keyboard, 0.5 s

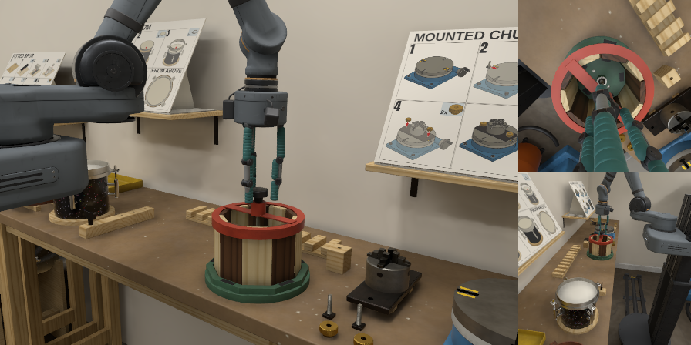R 2 231 853, -1 100 -1, 57 1 82, 47. Base. Camera 414, 0 22 98, 100 -1 0

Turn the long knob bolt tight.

> x19
